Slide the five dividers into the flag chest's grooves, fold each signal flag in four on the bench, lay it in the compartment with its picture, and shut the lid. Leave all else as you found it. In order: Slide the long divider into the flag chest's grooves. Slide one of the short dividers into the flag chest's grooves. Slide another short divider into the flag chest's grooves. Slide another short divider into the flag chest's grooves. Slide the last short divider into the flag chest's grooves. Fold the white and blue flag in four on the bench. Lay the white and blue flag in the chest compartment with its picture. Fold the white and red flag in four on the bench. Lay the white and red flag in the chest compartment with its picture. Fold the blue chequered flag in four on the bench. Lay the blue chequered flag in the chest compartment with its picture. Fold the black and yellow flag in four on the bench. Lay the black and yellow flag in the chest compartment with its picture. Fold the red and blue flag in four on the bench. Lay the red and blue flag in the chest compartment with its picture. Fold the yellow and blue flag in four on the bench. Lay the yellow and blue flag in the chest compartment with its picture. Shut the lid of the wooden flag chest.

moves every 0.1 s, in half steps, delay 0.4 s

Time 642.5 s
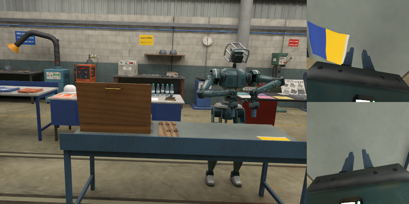C512 R685638751501597475504475403026e621595804 L734638752501597474497526597026e799558790

B500519500
B500518500
B500517500
B500515500
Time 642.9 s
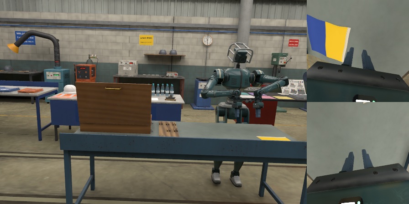C512 R695638751501597475504475403026e631595804 L743638752501597474497526597026e808558790

B500514500
B500513500
B500512500
B500511500
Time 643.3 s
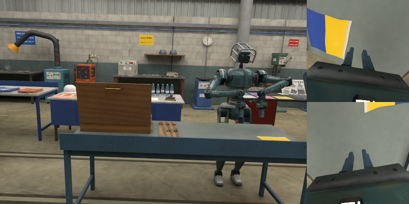C512 R703638751501597475504475403026e640595804 L752638753501597474497526597026e818558791

B500510500
B500509500
B500508500
B500507500
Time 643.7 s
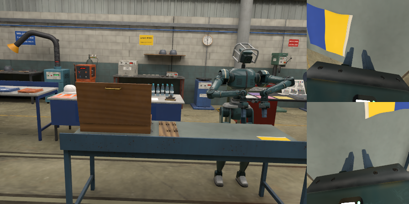C512 R708638751501597475504475403026e644595804 L757638753501597474497526597026e822558791

B500506500
B500505500
B500503500
B500502500
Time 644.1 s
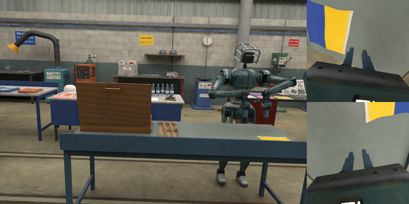C512 R712638751501597475504475403026e648595804 L761638753501597474497526597026e826558791

hold
hold
hold
R506504492498500499540 L504504491498500499540
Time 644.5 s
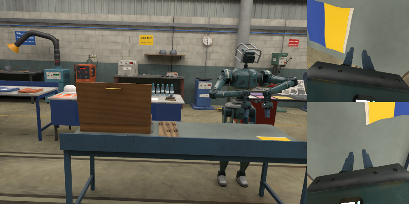C512 R715638751501597475504475403026e651595804 L763638753501597474497526597026e828558791

R511510483497500501540 L511508481497500501540
R518514473496502500540 L519514469496502500540
R525518463494502499539 L526520461494502499540
R532524453491502500500 L531524450491502500500
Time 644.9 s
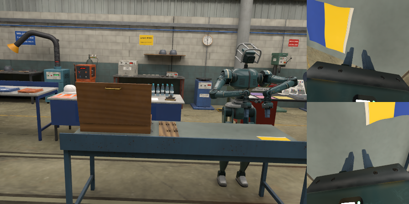C512 R715638751501597474504474403028e651595804 L763638752501597474497526596026e829558791

R537528447491502500500 L535526442491502500500
R539528443489502499500 L539528439491502500500
R540528441489502499500 L539528439490502502500
R539528443489502499500 L538530441488502501500e500518500
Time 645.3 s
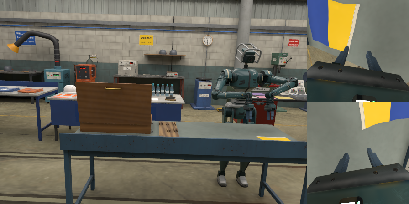C512 R720642743500595470503470405064e658596801 L769642744501595469498531595062e830561792

R540528441489502499500 L539530439489502499500
R538530441489502499500 L536530440491502500500
R536532444488502501500 L535532442491502500500
R535538446488502501500 L533538442491502500500
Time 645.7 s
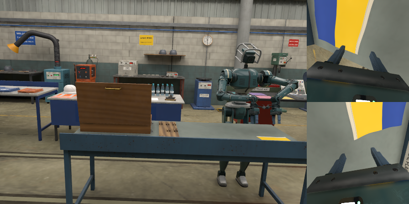C512 R729648731500593463501463407076e670598797 L778649731500593463499537593075e832565792

R530544452491502500500 L527544449491502500500
R518548467 L517548466
R507548481 L507548481
R500538491 L498538490
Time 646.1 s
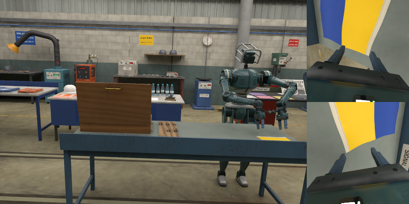C512 R736655720499590457500457410076e680599795 L785655720500591458501542591075e830569792

R498528495 L498528495
R499516497 L499514497
hold
hold
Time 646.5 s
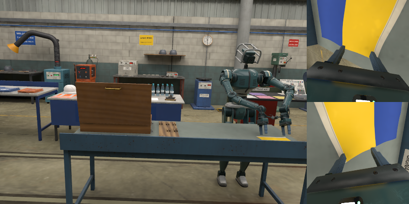C512 R740665714499589455499455411076e693599795 L789665713500589455501545589075e825578792

hold
L500500500
R501502498 L500502500
R501504498
R501504498 L498502499
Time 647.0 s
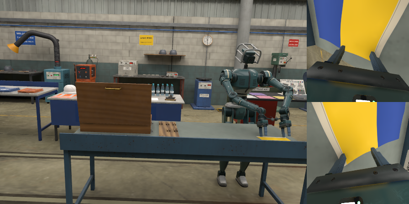C512 R739667713499589455499455411076e695600796 L788668713500589455501545589075e823581792

L499502497
R499504497 L501504498
hold
L500502500
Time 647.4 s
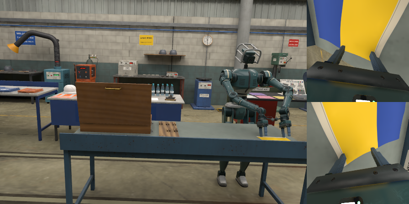C512 R740668713499589455499455411076e696600796 L788668713500589455501545589075e823581792

R498506499 L498502499
hold
L501502498
hold
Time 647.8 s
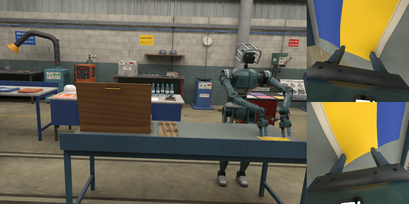C512 R740668713499589455499455411076e696599795 L788669712499589455501545589075e822581792

hold
hold
hold
L499504497
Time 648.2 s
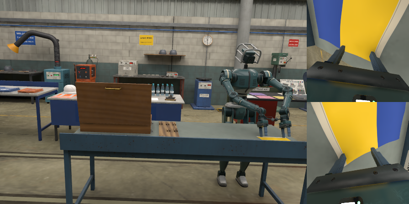C512 R740668713499589455499455411076e696599795 L788669712500589455501545589075e822582792

hold
hold
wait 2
L501502498
L501504498
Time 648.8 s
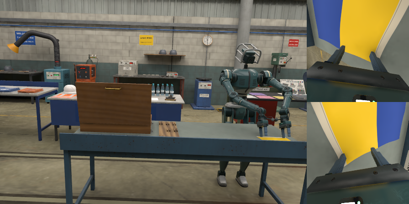C512 R740668713499589455499455411076e696599795 L788669712500589455501545589075e821582792

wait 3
L501504498
hold
R499508497
L501506498
R498506499
hold
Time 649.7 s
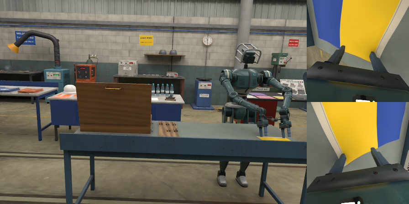C512 R740668713499589455499455411076e696599795 L788669712500589455501545589075e821582792

hold
R496506509 L498506508
R493506519 L495506520
R489506532 L490506533
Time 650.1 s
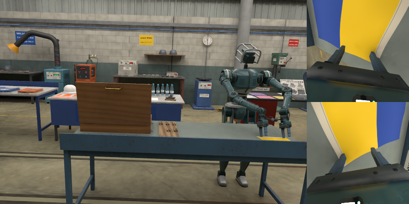C512 R740668713499589455499455411076e697599795 L788669712500589455501545589075e821583792

R486508542 L487506545499498502500
R482508556 L485506557
R479508566500498500500 L484508565e528486507
R477508569 L482508569
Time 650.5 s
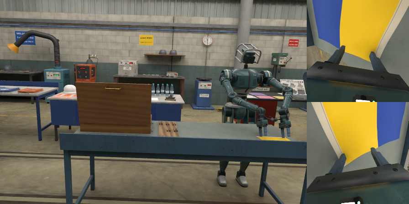C512 R739668714499589455499455411076e694601796 L788669713500589455501545589075e823582793

R478508567 L481508571
R479508570 L480508573502498501500
R477508569 L481510571
R477508569502498501500 L480510573
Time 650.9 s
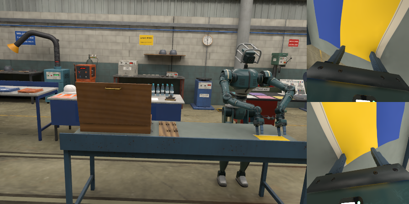C512 R736668725500589454500454411076e681605800 L785669725499589454500546589075e829579794

R478508567 L480510573500498500500e507504504
R479508570 L480510573e505510504
R479508570 L482510574e505516507
R479508570 L484512574
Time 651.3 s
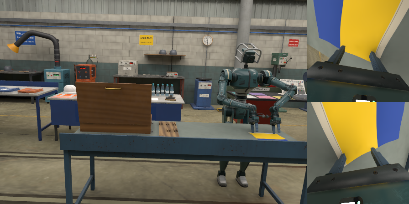C512 R732668740500589454500454411076e669609806 L780669739500589454500546589075e834579796

R478508567 L483512572502498501500
R480508559502498501500e468500524 L485512564
R484508550e472498520 L486512556
R488508539 L491512542
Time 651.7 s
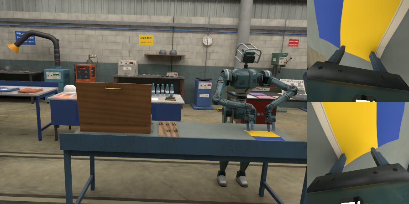C512 R727668754501589454501454411076e660611812 L775669754500589454499546589074e836580797

R490506529 L493512532
R494506517 L496512518
L497512510
hold
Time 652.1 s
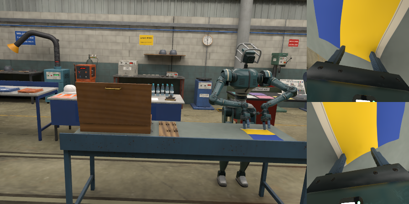C512 R723668766501589455502455411076e653611817 L772669766501589454498546589074e836582798

hold
R499496502 L502500505503500499500
R497486501504502502500 L502490505504500500500
R498480490509502500500 L503480490509500500500
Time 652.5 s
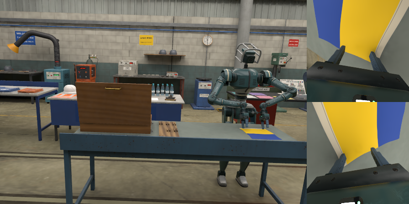C512 R722668770501589455502455411076e651611819 L771669770501589454498546589074e836584798

R500482478516500499500 L503478479518502500500
R500492460524500501500 L505490462525500499500
R501502447532498502500 L507502450531498500500
R503508439533496501500 L507508445533498501500
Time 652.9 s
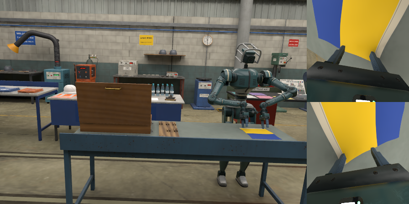C512 R722666770500591458501458409076e651611818 L771667770501591458499542591075e836581798

R501510438534498499500 L507508444533496501500
R501510447530498499500 L506508452529496501500
R503506457522498500500 L504508460524498501500
R502504468517498502500 L503506470518500500500e469506491
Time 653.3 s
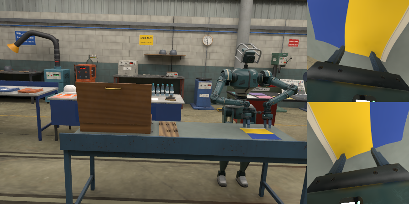C512 R722665759500598478503478402076e658607809 L773667760501598479498521598075e834577795

R500504478511498501500 L502504481511500501500e478504494
R499502488504500500500 L501502489504500500500e488502497
hold
R500500500500500500500 L500500500500500500500
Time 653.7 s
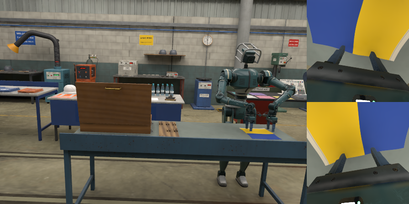C512 R723667749500600497504497400076e669604802 L774668751500600498496502600075e827578793

hold
L500500500
R500504500 L500502500
R500512500 L500510500
R502522501500498500500 L499518502500498500500
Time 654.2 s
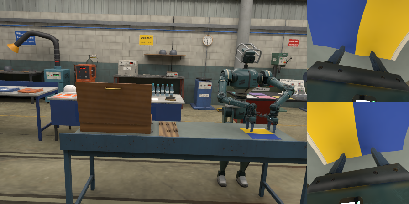C512 R723667748500600500504500400076e670603801 L774668750500600500496500600075e825579793

R503526499 L501522503
R503526499501498498500 L502522501498498499500
L502514501
R500506500
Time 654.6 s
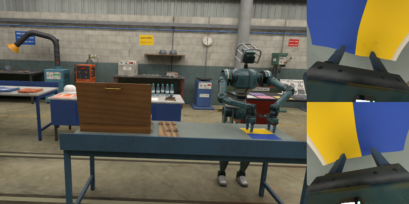C512 R723670748500600500505500400076e671604801 L774670750500600501495499600075e825580793

hold
R500500500 L500500500
hold
R500502500 L500502500
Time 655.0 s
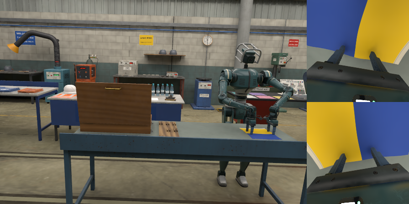C512 R723673747500600500506500400076e672605801 L774673751500600500494500600075e824582793

R500506500 L500506500
R500508500 L500508500
R500508500 L500508500
L501508498
R499508502 L501508498
hold
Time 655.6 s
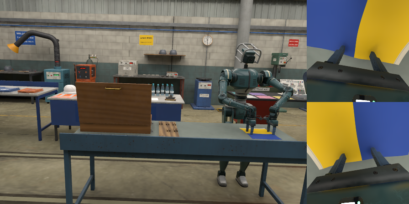C512 R723673747500600500506500400076e672605801 L774674751500600500494500600075e824582793

hold
hold
R499508502502500501490 L501508498499500502490
R499508502502500501490 L501508498499500502490
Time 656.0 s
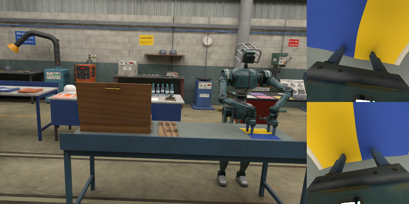C512 R723673747500600499506499400076e673605801 L774675751500600500494500600075e823583793

R499508502502500501490 L501508498500500500490
R499508502503500499490 L500508500498500499490
R499508502503500499490 L500506500498500499490
R499508502502500501493 L500506500500500500493
hold
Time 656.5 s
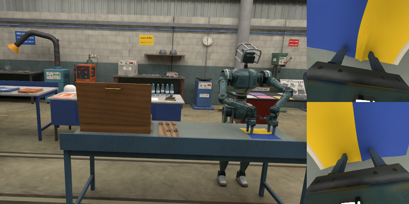C512 R724673747500600499506499400064e673605801 L774675750500600501494499600065e823583793

L500508500
hold
hold
R499508502503500499490 L500508500500500500490
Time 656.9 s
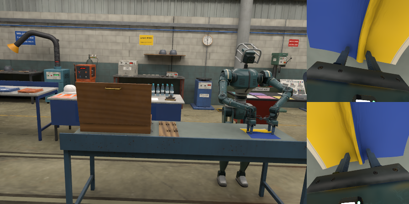C512 R724673747500600499506499400050e673605801 L774675750500600501494499600050e823583793

R499508502503500499490 L500508500500500500490
R499508502502500501490 L502506501499500502490
R499508502502500501490 L502508501499500502490
R499508502502500501490 L500508500500500500490
L500508500
L500506500500500500497
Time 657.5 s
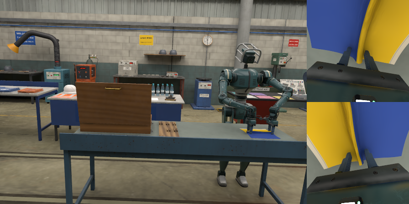C512 R724673747500600499506499400040e673605801 L774675750500600500494500600040e823583793

hold
hold
L502508501
hold
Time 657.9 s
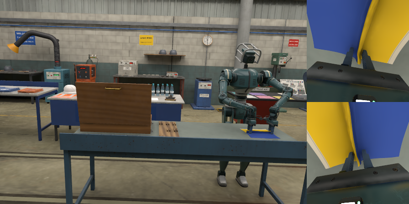C512 R724673747500600499506499400026e673605801 L774675750500600500494500600027e823583793

hold
R499508502501500498490 L500506500500500500490
R497508501501500498490 L500506500500500500490
R496508503502500501490 L500508500500500500490
R497508501502500501492 L502506501500500500493
R499508502502500501495 L502506501500500500494
hold
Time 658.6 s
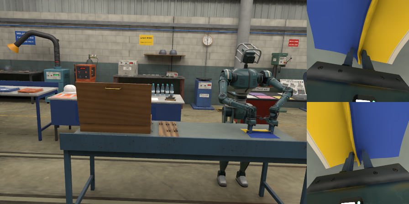C512 R724673747500600499506499400021e673605801 L774675750500600500494500600022e823583793

L500506500500500500495
hold
R499506502 L502508501
hold
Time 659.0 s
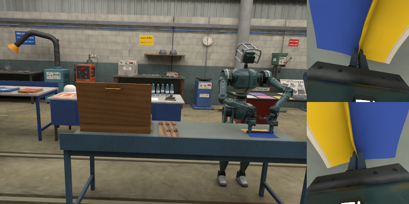C512 R724673747500600500506500400003e673605801 L774675750500600500494500600004e823583793

L502506501
hold
R498508499
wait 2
R499506502 L502508501
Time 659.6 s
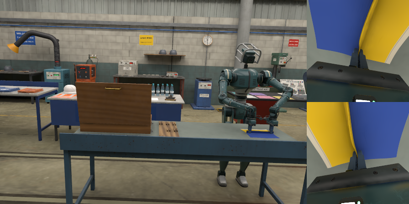C512 R724673747500600500506500400003e673605801 L774675750500600500494500600002e823583793

hold
hold
hold
R498508499500500500495 L502506501
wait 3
L502508501
hold
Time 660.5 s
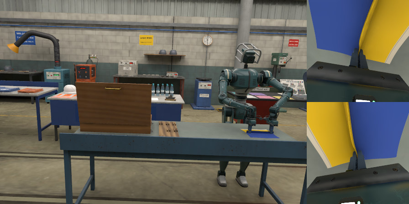C512 R724673747500600500506500400003e673605801 L774675750500600500494500600002e823583793

hold
R497498501 L500498500
R497486501 L500488500500502500500
R499470502 L500472500
R499458502498502499500 L500456500498502499500
R499448502 L500446500
R497440501497502501500 L498438499497502501500
R497436501 L498434499497502501500e516456494
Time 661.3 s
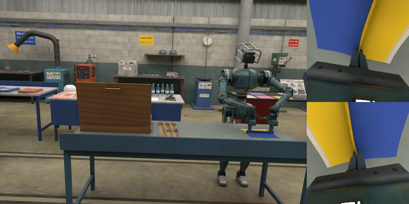C512 R723672747500600500506500400003e672605801 L774674750500600500494500600002e824582793

R498436504497502501500 L498434499498502499500e516458499
R496436503 L498434499498502499500e512460497
R497438501498502499500 L498438499498502499500e513464500
R499446502 L500446500498502499500
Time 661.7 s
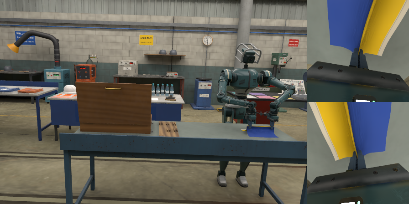C512 R723659748500600498505498400003e667601800 L774660750500600498496502600002e829573793

R499454502499502502500 L500452500497502501500
R499468502499502502500 L499466502
R500476500 L500474500
R498488499 L501488498
